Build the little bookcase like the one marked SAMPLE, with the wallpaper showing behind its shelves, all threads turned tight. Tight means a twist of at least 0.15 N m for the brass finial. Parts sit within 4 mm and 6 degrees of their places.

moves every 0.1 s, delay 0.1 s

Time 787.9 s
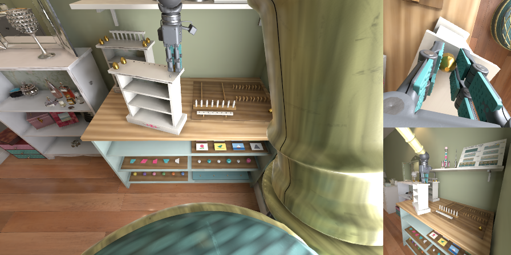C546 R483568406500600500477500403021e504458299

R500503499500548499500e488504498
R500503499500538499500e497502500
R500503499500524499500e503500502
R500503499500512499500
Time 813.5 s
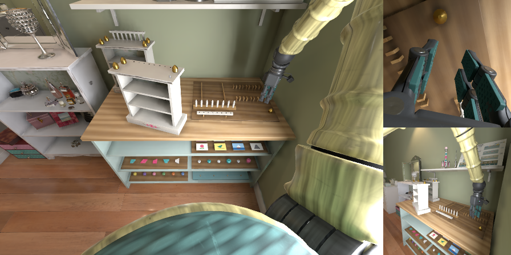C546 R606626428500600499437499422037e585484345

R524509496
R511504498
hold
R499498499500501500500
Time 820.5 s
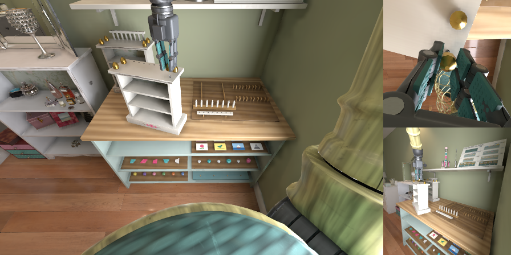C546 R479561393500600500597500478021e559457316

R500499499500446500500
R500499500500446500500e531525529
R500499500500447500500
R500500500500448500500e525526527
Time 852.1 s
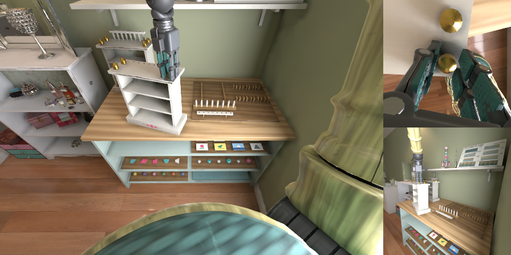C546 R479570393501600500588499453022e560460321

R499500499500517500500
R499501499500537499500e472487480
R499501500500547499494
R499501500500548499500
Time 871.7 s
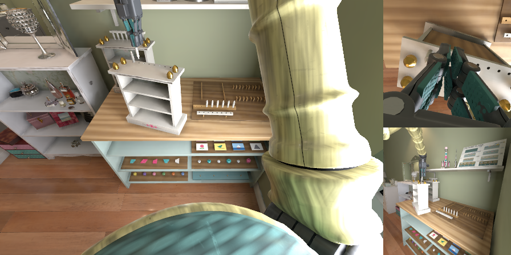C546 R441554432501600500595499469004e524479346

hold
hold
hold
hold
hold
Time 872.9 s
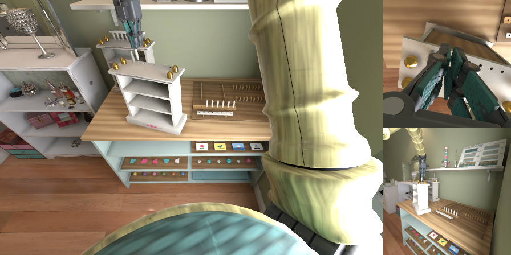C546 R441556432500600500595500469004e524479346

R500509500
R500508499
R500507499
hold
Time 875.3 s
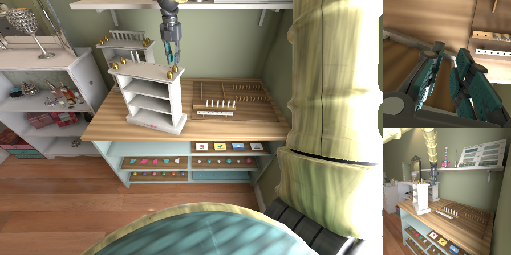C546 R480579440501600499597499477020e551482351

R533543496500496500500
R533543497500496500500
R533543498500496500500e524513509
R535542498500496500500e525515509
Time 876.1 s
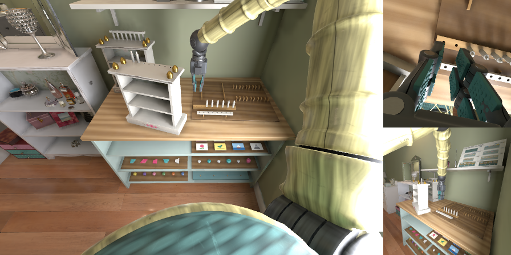C546 R511616439500600500600500491020e572493358

R531522505e519513504
R521514504500498499500
R509506502
hold
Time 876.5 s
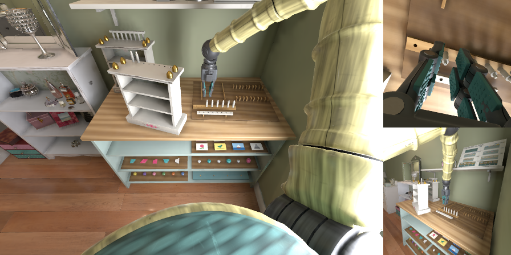C546 R523624441500600500600500495020e580498360

R499499500
R500499500
R500501500
R499509499
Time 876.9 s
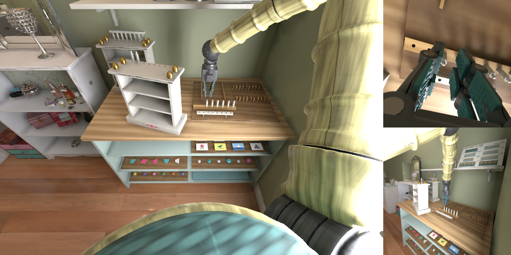C546 R524625441501600500600499495020e580498360

R499516499
R500518500
R500515500
R500508500
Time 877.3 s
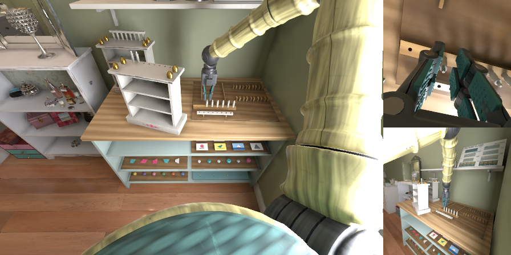C546 R524631441501600500600499495020e579501362

hold
hold
R500499499500500501480
hold
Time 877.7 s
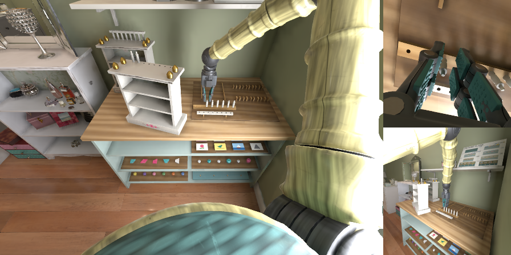C546 R524633441501600500600499495020e578502363

hold
hold
hold
hold
R499488500e504495496
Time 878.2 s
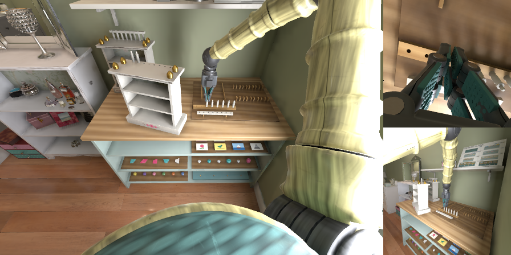C546 R524633441500600500600500495004e579502363

R499475500e506490491
R500466499e506486488
R499466498500500499500e505487488
R494472499
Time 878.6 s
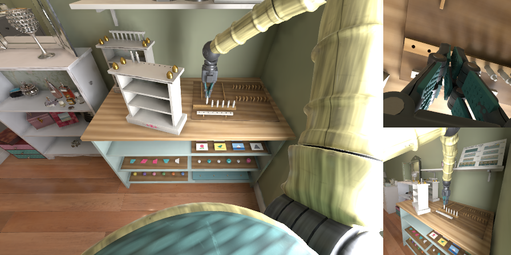C546 R524624441500600500600500495004e581498360

R488478498500501499500
R477475497499503500500
R467468495499503500500
R462463495499504499500e477485494
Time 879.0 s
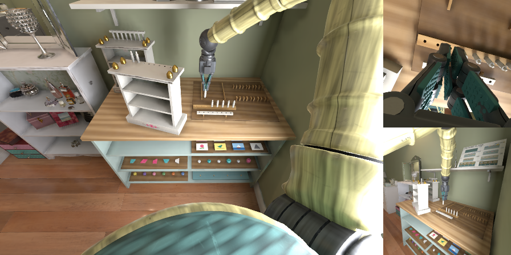C546 R520614440501600500600499494004e578493356

R461460496499504499500
R462460497499504500500
R462459497500504500500
R463459498500504500500e476488493
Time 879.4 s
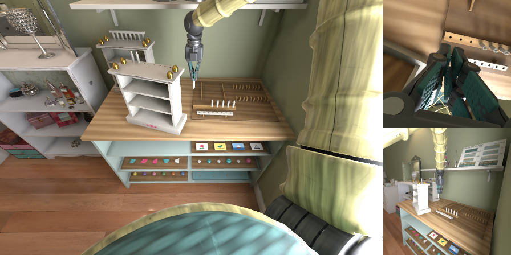C546 R502595439501600498599499487004e567486353

R462457499500504500500e476490494
R464458499500504500500e475491494
R464458499500504500500e474491493
R463459498500504500500e473492494
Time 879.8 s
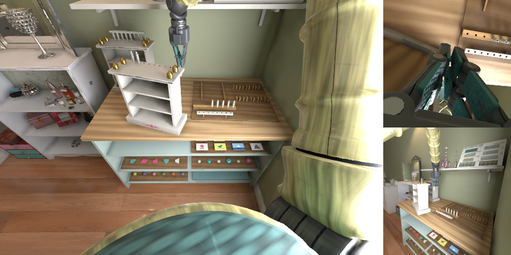C546 R486577438501600498598498481004e556481350

R461460497500504501500e472493494
R459464495501505501500e470494493
R456469491501504500500e468495492
R454479485501504500500e468495492
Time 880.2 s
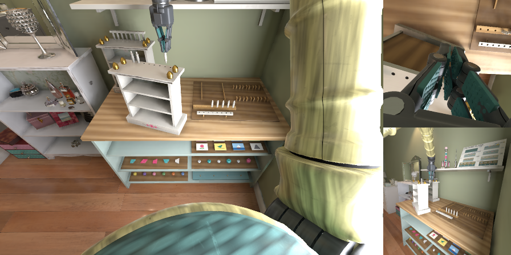C546 R469560437501600499597499475004e544478347

R454488483501504501500e470496492
R464497485501503501500e477498494
R477501489
R490502494500501501500
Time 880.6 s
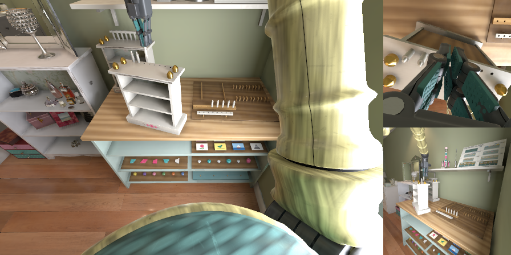C546 R452554431501600500595499470004e531476344

hold
R500500500
hold
hold
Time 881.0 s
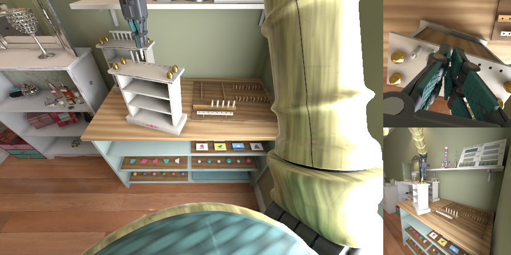C546 R447554429500600500595500469004e529476343

hold
R501505500
R501511500500500499500
R500512500
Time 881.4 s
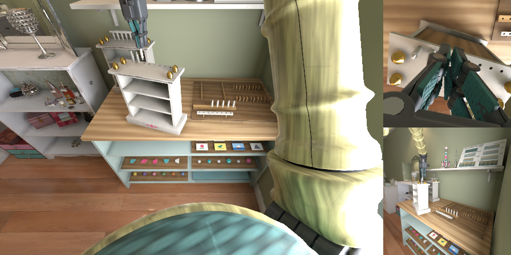C546 R447554429500600500595500469004e529476343

R500510500
R500509499
R500507499
R500504500
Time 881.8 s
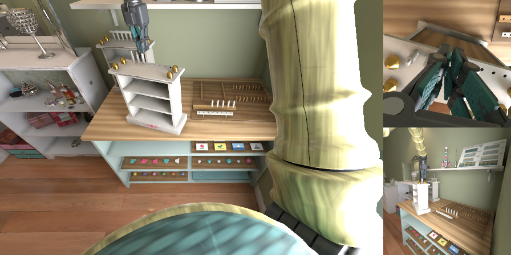C546 R448560429501600500595499469004e529477344

hold
hold
R500500500500500500510
hold
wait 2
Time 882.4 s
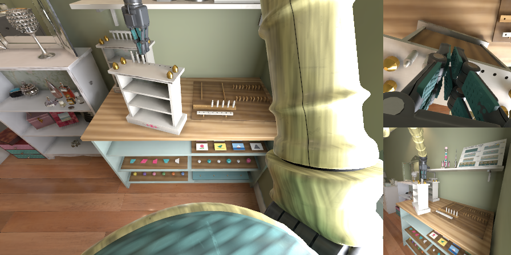C546 R448561430501600500595499469004e529477344

hold
hold
hold
hold
R499495499
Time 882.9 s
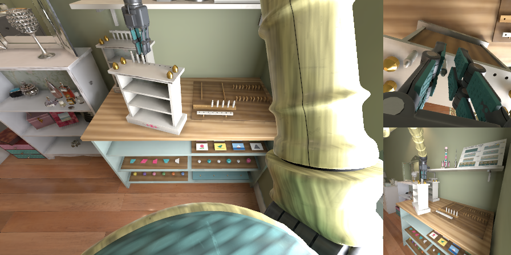C546 R448561430501600500595499469016e529477344

R499487499
R502483501
R507488503500499501500
R516496508500499501504e516500504
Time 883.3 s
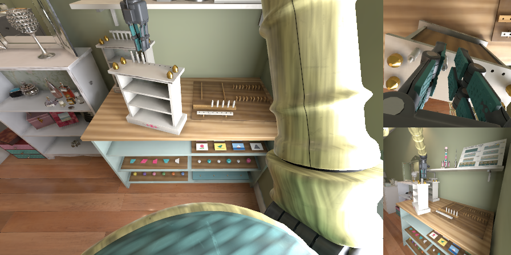C546 R448556430501600500595500469016e529476343

R529502514501498501500e524502507
R539510518501498501500
R545517518501497501500
R545523516501497502500
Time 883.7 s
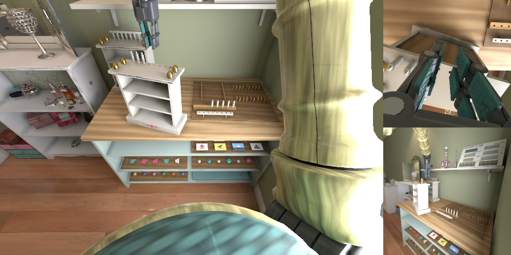C546 R459557435499600501596501471020e538477345

R544530512501497501500e536507509
R541535507501496501500
R538540504501496501500
R536542501500497500500
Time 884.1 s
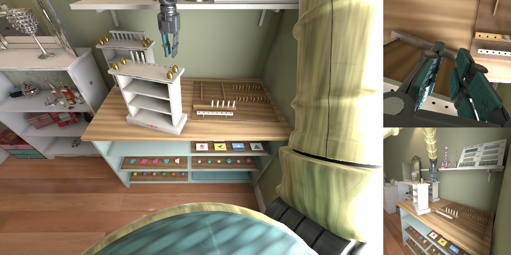C546 R479570440497600502597504477020e553480349

R534543498500497500500
R534544497500496499500e525512507
R533543496500496499500e524513508
R534544497500496499500e522513507
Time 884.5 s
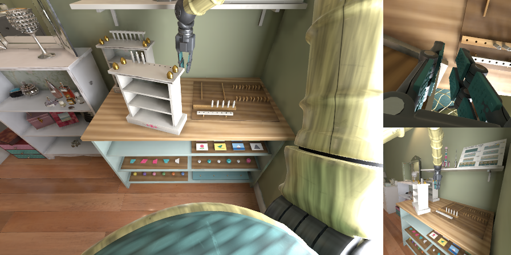C546 R492587440496600502598504481020e565484352

R535543497500496499500e521513507
R537540497500496499500e521514507
R539538498499496499500e522514507
R541536501499496498500e522516507
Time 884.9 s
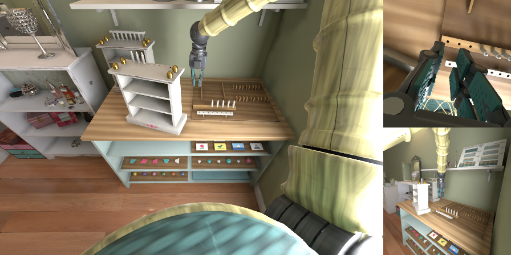C546 R510608439497600502599503488020e574490355

R542532504500496498500e522516506
R537525504500496498500e519514504
R528516503499497499500
R516509502
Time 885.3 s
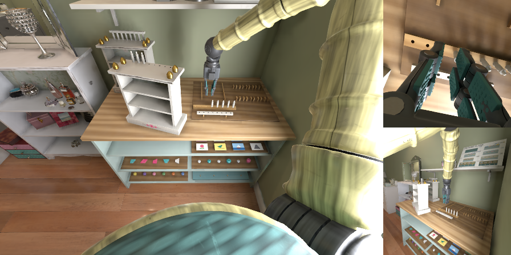C546 R527622440500600500600500494020e584497357

R506503501500499499500
hold
hold
R499499500
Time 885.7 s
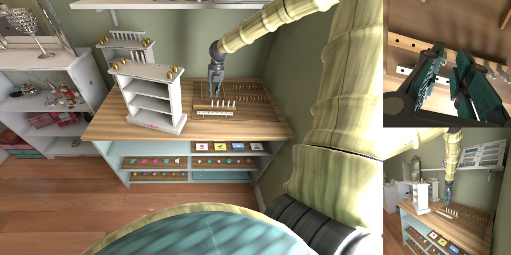C546 R532625441500600500600500496020e586499358

hold
hold
R499499500
hold
R499499500
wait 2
R500509499501501500500
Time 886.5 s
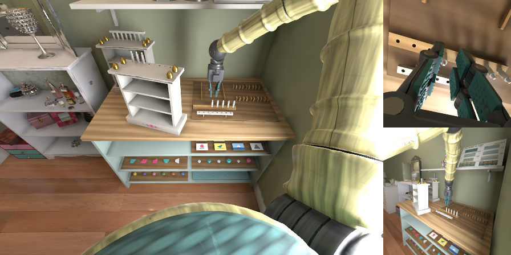C546 R532625441500600500600500496020e586498358

R500518499
R500519499
R499515500
R499508499
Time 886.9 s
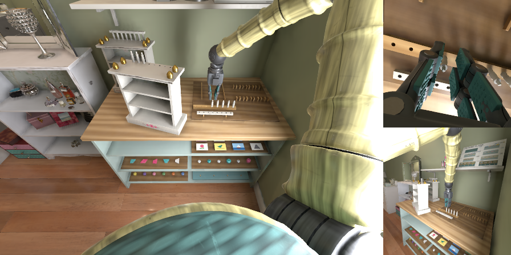C546 R532630441500600500600500495020e584500360

hold
hold
R500499499500500500480
hold
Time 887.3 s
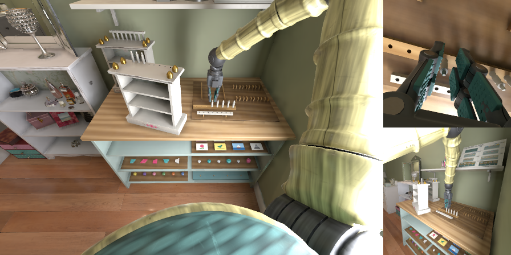C546 R531633441500600500600500495020e583501361

hold
hold
hold
hold
R500487500e505497496
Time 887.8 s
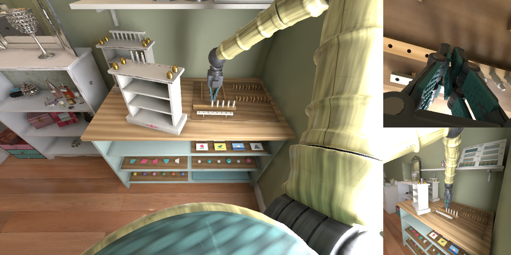C546 R532633441500600500600500495004e584501361

R500474500e507491491
R500466499e507487488
R498466499e505487489
R494472498
